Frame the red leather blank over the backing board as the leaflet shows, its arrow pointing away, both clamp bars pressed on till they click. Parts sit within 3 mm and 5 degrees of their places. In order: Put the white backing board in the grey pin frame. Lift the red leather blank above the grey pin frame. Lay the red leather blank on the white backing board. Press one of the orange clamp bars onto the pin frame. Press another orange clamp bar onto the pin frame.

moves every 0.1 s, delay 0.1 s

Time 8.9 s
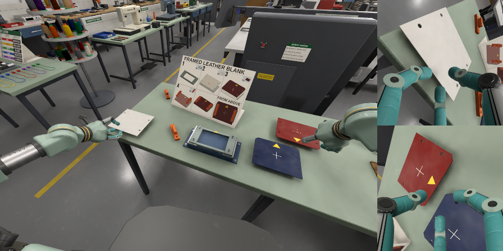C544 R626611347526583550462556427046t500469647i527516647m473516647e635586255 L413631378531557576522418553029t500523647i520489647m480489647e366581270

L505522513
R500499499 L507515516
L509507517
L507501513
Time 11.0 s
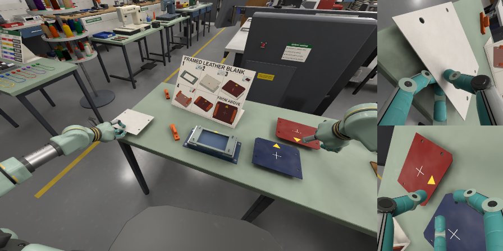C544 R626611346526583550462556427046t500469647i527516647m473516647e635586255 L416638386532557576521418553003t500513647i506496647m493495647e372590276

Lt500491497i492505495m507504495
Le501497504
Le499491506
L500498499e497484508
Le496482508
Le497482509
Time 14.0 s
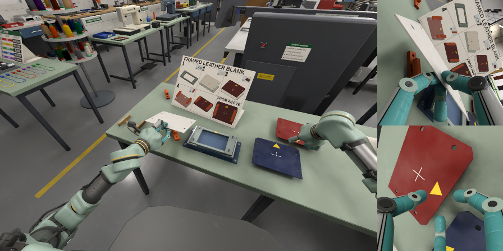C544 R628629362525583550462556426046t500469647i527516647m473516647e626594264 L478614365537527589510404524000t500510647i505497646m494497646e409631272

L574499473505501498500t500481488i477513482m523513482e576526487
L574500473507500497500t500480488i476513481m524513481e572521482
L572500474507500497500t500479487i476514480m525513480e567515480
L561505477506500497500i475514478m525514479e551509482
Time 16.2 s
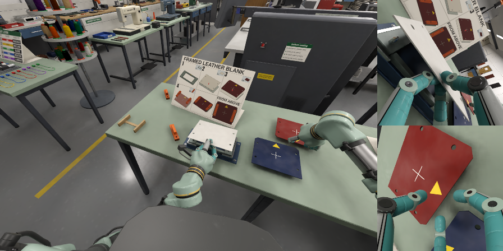C544 R627629362525583550462555426046t500469647i527516647m473516647e625594265 L523622350539515591506401513000t500509646i504497645m495497645e445643263

L498500500501499499500e489495517
L499506499503498499500e492497509
L500511499504498499500e495500500
L500513498e497501495
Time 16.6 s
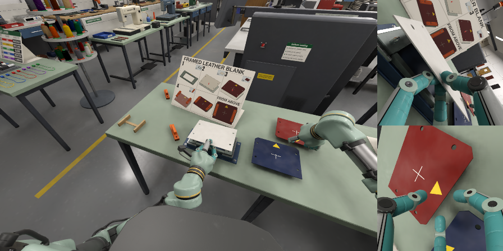C544 R627629362525583550462556426046t500469647i527516647m473516647e625594265 L523624350537513592505401512000t500509646i504497645m495497645e442642266

L500511498e498501496
L499509499e498501497
L499508499e498500499
L499508500e496499502
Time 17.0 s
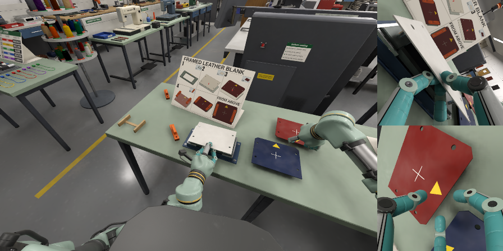C544 R627629362525583550462556426046t500469647i527516647m473516647e625594265 L523628350537511592505401510000t500509646i504497645m495497645e441642265

L499508499e495499504
L499509499e496499503
L498509499
L498509498
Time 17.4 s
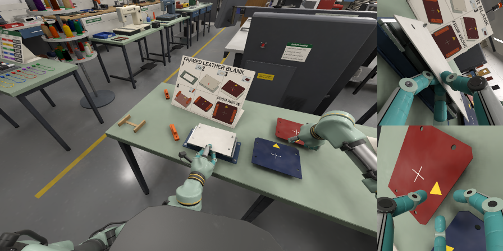C544 R627629362525583550462555426046t500469647i527516647m473516647e625594265 L523631349537511592505401510000t500509646i504497645m495497645e440642265

L498508498e496499504
Le496499505
hold
Lt500476484
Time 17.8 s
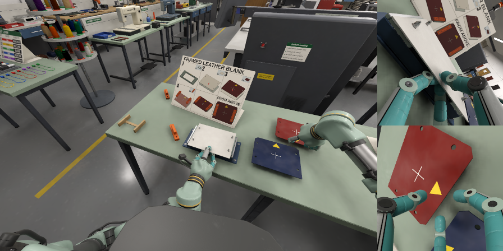C544 R627629362525583550462555426046t500469647i527516647m473516647e625594265 L523634349537511592505401510000t500509646i504497646m495497645e438642265

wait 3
Lt500479487i475515479m526514479
L499499498t500491495i488507492m512507492
Lt500501500i501500500m499500500
L498499497t500502500i501499500m499499500
L498498496t500502500i502499500m498499500
L497498494t500503499i503498499m497498499
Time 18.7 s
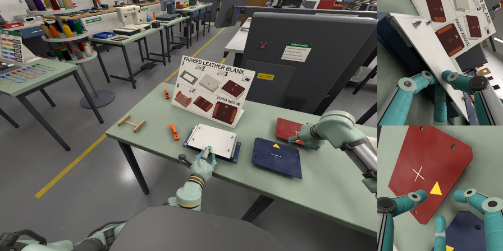C544 R627629362525583550462555426046t500469647i527516647m473516647e625594265 L522634349537511592505401510003t500512647i507496646m493496646e438642265

L495498490t500508500i509495500m492496500
L494499487t500508500m492496500
L492499484t500504501i507496501m494496501e490500495
L492498483m497498501e487498500
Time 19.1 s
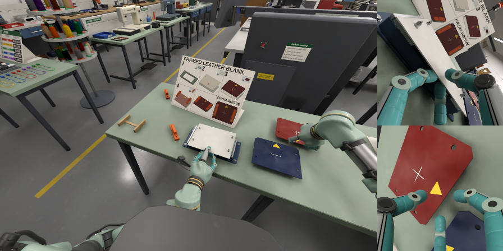C544 R627629362525583550462555426046t500469647i527516647m473516647e625594265 L522634346537511592505401510016t500519646i513492646m487493646e437642263

L493498487t500499500e486495510
Li501500500e489493516
L498498498t500503500i503499500m497498500e491493520
L498493497t500504500i504498500m496498500e494495515
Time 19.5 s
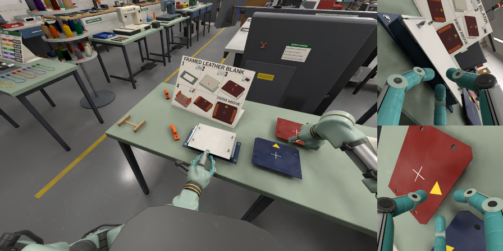C544 R627629362525583550462556426046t500469647i527516647m473516647e625594265 L520634342537511592505401510021t500519647i516491647m484491647e433641265

L497486495
L496474493496500501500
L496465495491500503500
L498459497486501505500
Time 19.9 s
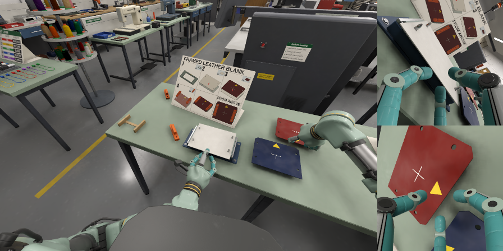C544 R627629362525583550462555426046t500469647i527516647m473516647e625594265 L519629340537513592505401512029t500523647i520489647m480489647e432640269

L499459499483501506500
L500463499484501506500
L500469499487501505500
L500481499492501504500
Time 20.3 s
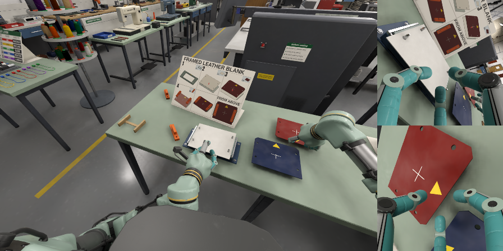C544 R627629362525583550462555426046t500469647i527516647m473516647e625594265 L519617340536530588511405528030t500523647i520489647m480489647e442640272

L499490499
hold
hold
hold
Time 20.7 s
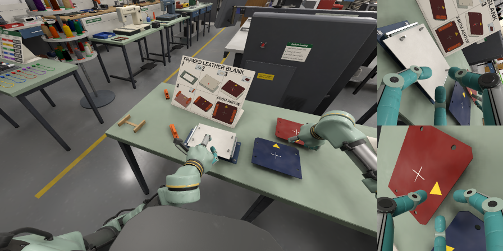C544 R627629362525583550462556426046t500469647i527516647m473516647e625594265 L519613340536537586515407534030t500523647i520489647m480489647e449640274

hold
hold
L500499499
hold
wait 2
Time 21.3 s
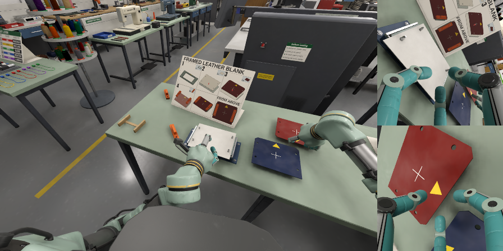C544 R627629362525583550462555426046t500469647i527516647m473516647e625594265 L519613340536537586515407534030t500523647i520489647m480489647e449640274

R500505501500501499500
R501511503
R501515504
R502512503 L499499499
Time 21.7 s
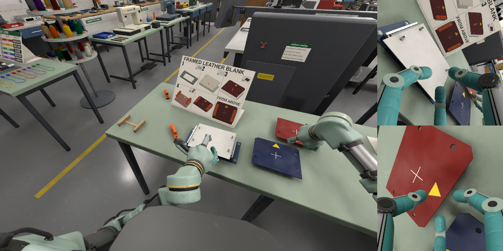C544 R628633363526583549462556426046t500469647i527516647m473516647e624596265 L519613340536537586515407534030t500523647i520489647m480489647e450640274

R502510503
R502508503
R502508504
R501507505
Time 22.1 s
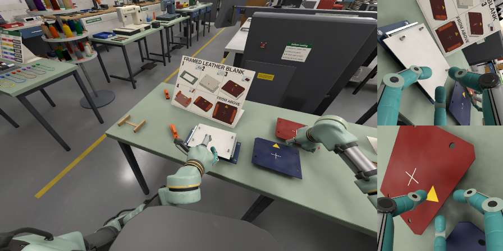C544 R629636364526583549462556426046t500469647i527516647m473516647e623597266 L519613340536537586515407534030t500523647i520489647m480489647e450640274

R502505506
R502503506
R502500505
R501499503
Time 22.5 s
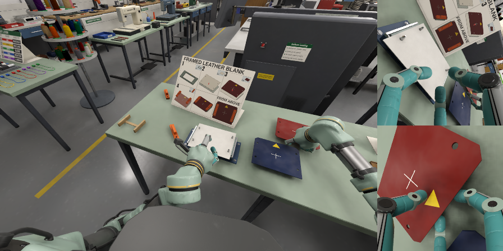C544 R630638366526583549462556426046t500469647i527516647m473516647e622597267 L519613340536537586515407534030t500523647i520489647m480489647e450640274

hold
hold
R499498500
hold
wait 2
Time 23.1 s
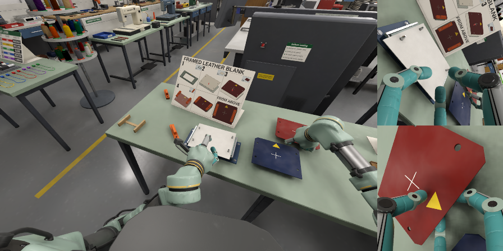C544 R630639367526583549462556426046t500469647i527516647m473516647e621597268 L519613340536537586515407534030t500523647i520489647m480489647e450640274

R498498499501500499500t500503500i498499500m502498500
Rt500505500i496497500m504497500
Rt500505500i496497500m504497500
Rt500505500i495497500m505497500
Rt500505500i495497500m505497500
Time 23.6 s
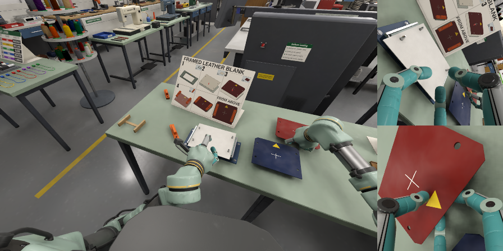C544 R630639367526582550462557427039t500474647i524514647m476514647e621597268 L519613340536537586515407534030t500523647i520489647m480489647e450640274

Rt500505500i495497500m505497500
Rt500505500i495497500m505497500
Rt500500499i495497500m505497500
Rt500499499i495497499m506496499
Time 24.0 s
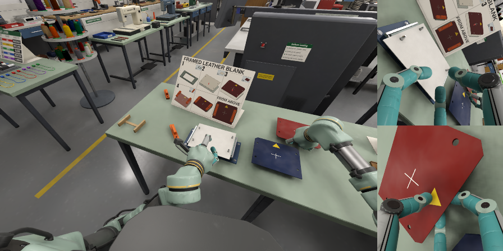C544 R630639367526582550462557427029t500478647i519511647m480512647e621597268 L519613340536537586515407534030t500523647i520489647m480489647e450640274

R499498499i494496499m506496499
Ri495497499m506496499
R499497499i495497500m505497500
Rt500501500i495497500m505497500
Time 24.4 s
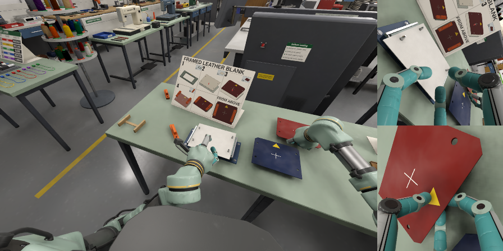C544 R630639367526582550462557427022t500476647i514508647m486509647e621597268 L519613340536537586515407534030t500523647i520489647m480489647e450640274

Rt500501500i495497500m505496499
Ri495496499m506496499
Rt500501500i494496499m506496499
Ri494496499m506496499
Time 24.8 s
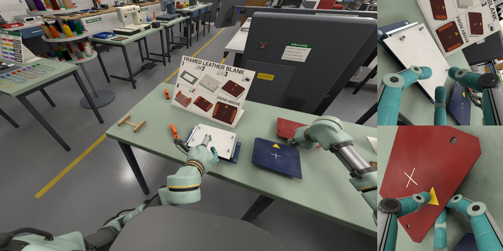C544 R630638367526582550462557427016t500475647i510506647m490507647e621597268 L519613340536537586515407534030t500523647i520489647m480489647e450640274

Ri496497499m504497499
Rt500508497i493495495m508494495
R499498499 L498498500
R499494498504500498500t500509497i492495495m508494495 L496497505504502498500
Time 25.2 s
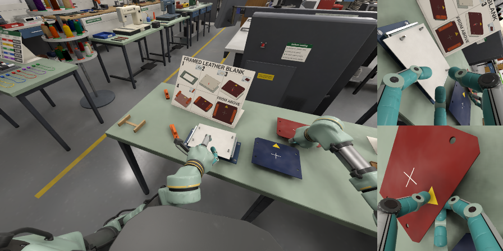C544 R630638367527582550462557427011t500475647i507504647m494505647e621597268 L519613340536537586515407534030t500523647i520489647m480489647e450640274

R498489498509500496500 L492496512508504496500
R498484497515500492500e505511481 L488495520513507494500
R498479497519500490500e505513477 L485494524515510493500
R498476497522500489500e504515475 L484494524516512493500
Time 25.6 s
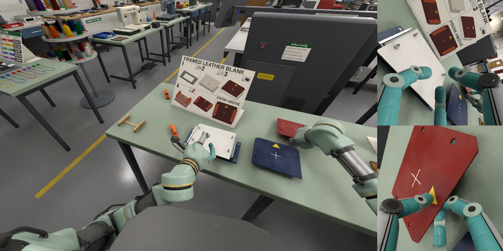C544 R630634367532572561467569436005t500481645i506501646m494502646e623600262 L516612346543525587511403522030t500523647i520489647m480489647e435636279

R499474498523500488500t500503499 L484494522515513493500
R498475498523500488500m508498496 L485495518513515492500
R498477498523500488500t500502499i492498496m509497495 L486496515510517492500
R498479498523500488500t500503499i490497495m510497494 L488497511506519492500
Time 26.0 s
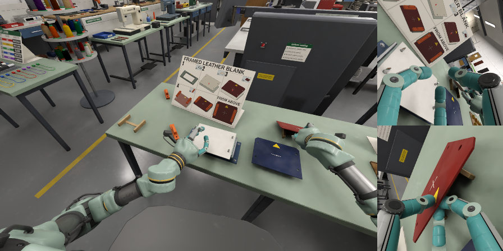C544 R630626367540552576476585454003t500483645i506501646m494501646e624603256 L513610352556509582506400507030t500523647i520489647m480489647e419630283

R498480498524499488500t500504499m511496494 L490497508503521492500
R497481498524499488500t500505498i488496493m512496493 L491496505501524492500
R494480497524497488500i487495493m513495493 L492495504499525493500
R485478495522491490500t500507497i486494492m514494492 L491495502499526494500
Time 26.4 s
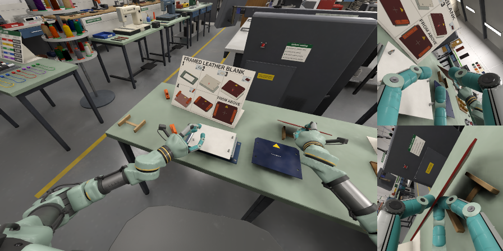C544 R630619367544524586489597479003t500483645i506501646m494501646e623609249 L510609355575500566498400502030t500523647i520489647m480489647e404620286

R474477493519484492500t500508497i485494491m515493491 L491495502498526496500
R460475489514474495500t500509496i484493490m516493489 L489496501499526497500
R448475486509467498500t500509496i483493489m518492489 L488495501500526499500
R440475484504462499500t500510496i482492488m519492488 L486496501501525499500
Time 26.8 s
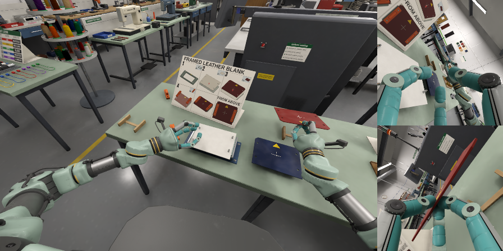C544 R621611365527502596499600498001t500485645i505500646m495501646e623612242 L508608355591497541494400505030t500523647i520489647m480489647e395608293

R436477484502460500500t500510495i481492487m520491487 L485497502502524500500
R436480484501459500500t500511494i479491486m521490485 L483498502503524501500
R436484484501458501500t500512494i478490485m522490484 L482499502503524502500
R436488485501458501500i477490484m523489483 L480500502503524502500
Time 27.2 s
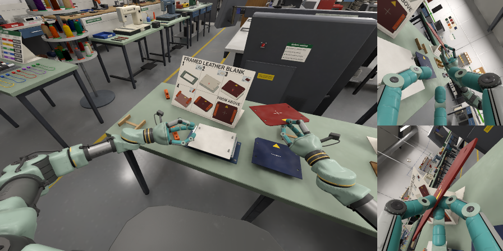C544 R598604360481499598499600500001t500486644i505500646m495500646e632602236 L503607355599496514496400503030t500523647i520489647m480489647e392597300

R435492486501458501500t500513493i477489483m524489482 L480501502502523502500
R435497486501458501500t500514492i476489481m525488481 L480500501502520502500
R435501487501458501500t500515492i475488481m525488480 L483499501502516502500
R435506487502459501500i474488480m526487480e483505546 L489499500502511501500
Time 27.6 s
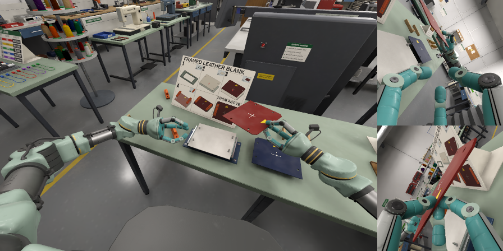C544 R575603355437498578498600500000t500486644i505500646m495500646e632600240 L496608356599499489499400501030t500523647i520489647m480489647e396591307

R435509488502459501500t500516491i473488479m527487478 L495499499
R438510488502461501500t500517491i472487478m528487477 L498499499500502500500
R442509489501464500500t500517490i471487477m529486476
R453507491501471500500t500518490i471486476m529486475
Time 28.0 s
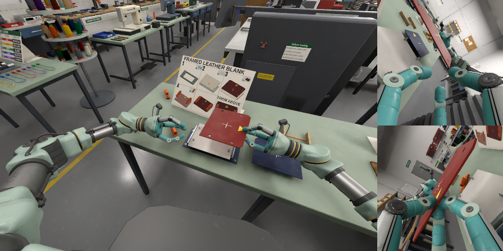C544 R552606349409497541497600501000t500486644i505500646m495500646e626602255 L494608356598500482500400500030t500523647i520489647m480489647e398589309

R466504493500479500500t500519489i470486474m530485474 L500498498
R481502495500488500500t500520488i469485473m531485472
R492499497i468485472m532484472
hold
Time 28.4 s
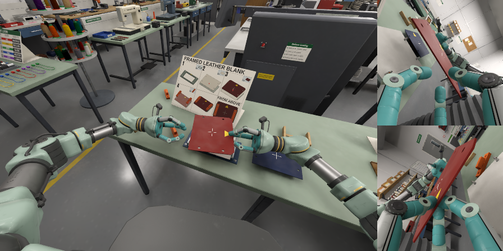C544 R541609347402497518497600500000t500486644i505500646m495500646e618602268 L494608355598500482500400501030t500523647i520489647m480489647e398589309

hold
Rm532484471
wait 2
R500499499
L501498498
hold
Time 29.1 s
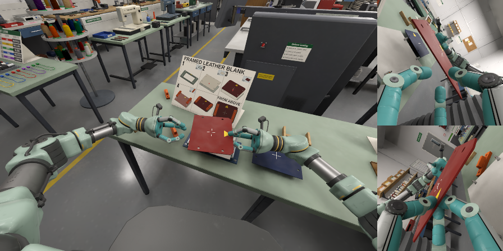C544 R541608347402497518497600500000t500486644i505500646m495500646e618602268 L494608355598500482500400501030t500523647i520489647m480489647e398589309

hold
hold
L508498498501499500500
L516498496502498500500
L523498495502497500500e508503504
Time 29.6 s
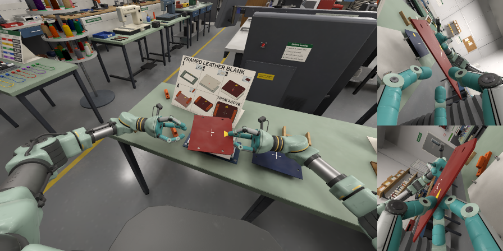C544 R541609347402497518497600500000t500486644i505500646m495500646e618602268 L495608355598500482500400500030t500523647i520489647m480489647e398589309

L525498495e510503505
L523498495e511503506
L520498495t500496500i496502500m504502500e511504506
L514499496t500495500m505502500e509504504
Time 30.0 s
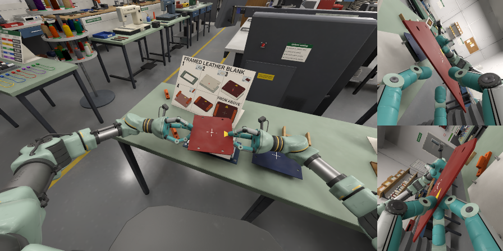C544 R541609347402497518497600500000t500486644i505500646m495500646e618602268 L503608354599500485500400499030t500523647i520489647m480489647e400591310

Lt500495500i496502500m505502500e506502503
Lt500495500i495503500m505503500
Lt500495500m505503500
Lt500495500i495503500m505503500
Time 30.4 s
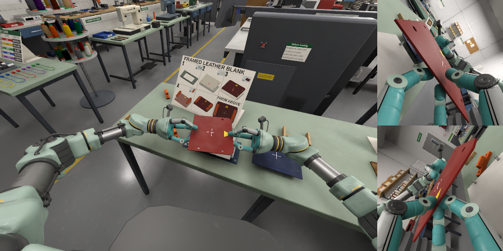C544 R541609347402497518497600500000t500486644i505500646m495500646e618602268 L506608353599500485500400499019t500517647i516491647m485491647e402591311

Lt500495500i495503500m505503500
Lt500495500i495503500m505503500
Lt500495500i495503500m505503500
Lt500500499i495503500m501501500
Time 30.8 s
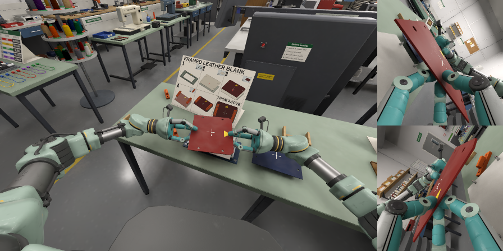C544 R541609347402497518497600500000t500486644i505500646m495500646e618602268 L506608353599500485500400499007t500511647i510494647m490494647e402591311

Lt500501499i494504499m500501499
Lt500492496i493505495m509506495
Lt500481491i483511487m521512486
Lt500473484i474516476m530517475
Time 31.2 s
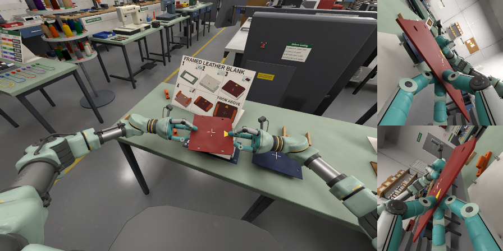C544 R541609347402497518497600500000t500486644i505500646m495500646e618602268 L506608353599500485500400499003t500512647i506496647m492495647e402591311

Rt500515491i475488480m525488480 Lt500473482i472518473m530518472
Rt500505497i491496494m509495494 Li471518473
R501498498t500499500i501500500m499500500 Lt500475483
R502499498t500498500i502501500m498501500 L500498499m529518473
R504499498t500497500i502501500m497501500
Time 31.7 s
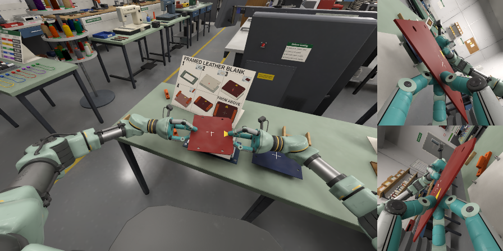C544 R541609347402497518497600500003t500484645i507501647m494501647e618602268 L506608353599500485500400499000t500508646i505496646m495496646e402591311

R510499497t500497499i503502499m497502499
R518499496t500491501i511508500m488508500
R527499493t500493502i511509500m489509500
R533500491501499499500t500496502i508507501m492507500
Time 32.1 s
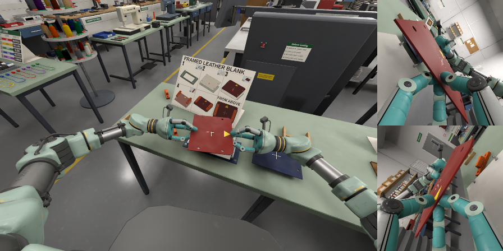C544 R544609346402497518497600500011t500480644i510503646m490504646e619602267 L506608354599500485500400499000t500508646i505496646m495496646e402591311

R530499488503496493500t500502501m497503500
R523497486506491486500t500504500 L500499498500499500500
R514495483510486477500t500503500 L502499498500495500500
R508494480512483471500 L504500497499490500500
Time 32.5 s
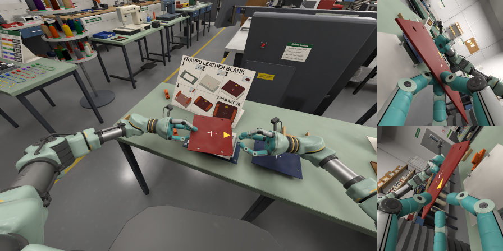C544 R554609343401502515503600503026t500478646i518510647m482510646e623597265 L506608354599500485500400499000t500508646i505496646m495495646e402591311

R505494478514481468500 L508502495499482502500
R504494477514481467500 L511502493498474503500
R504494478513482468500 L513503491498469504500
R503494479512483469500 L514503491497467503500
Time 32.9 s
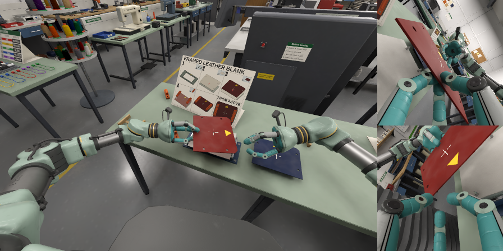C544 R556609336407535498534591522025t500479646i518510647m482510646e628584268 L509609353600502502502400500000t500508646i505496646m495495646e397593306

R503494480512484471500 L515503492498467503500
R502495481512484472500 L515503493497467503500
R503495480511484472500 L516503493498466504500e523536490
R502495480511483471500 L516503493498466504500e538552485
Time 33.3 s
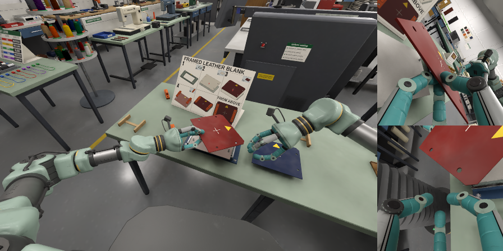C544 R559608329429569488558567545025t500479646i518510647m482510646e631569272 L514611352590507544505400506000t500508646i505496646m495495646e397602300

R502495479512483471500 L517504492498465505500e557569475
R501495478513482470500 L518505492497464505500e576576466
R501496476513482468500 L518506493497463505500e591573461
R501496477513482468500 L516510494497466504500e588558461
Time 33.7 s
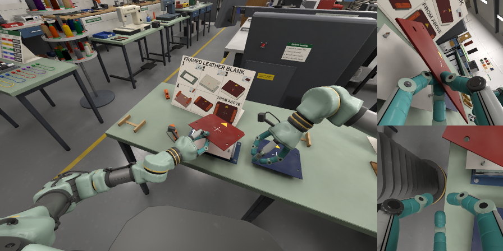C544 R560608323455589488566542563025t500479646i518510647m482510646e630561274 L519612350569513571507401511000t500508646i505496646m495495646e411619294

R501496478512483470500 L512514495498472503500
R501496482510486476500 L507520497499481502500
R500497486507490482500 L503522498
R499498492504494490500 L500517499
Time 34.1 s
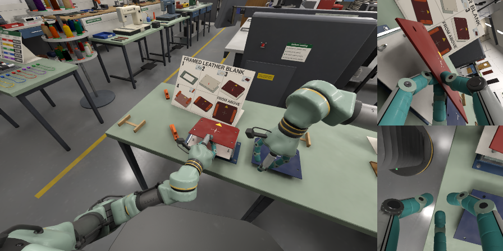C544 R561607316490599497560508580025t500479646i518510647m482510646e626550280 L523617350541517590506402516000t500508646i505496646m495495646e436635282

hold
L499502500
hold
L500499499
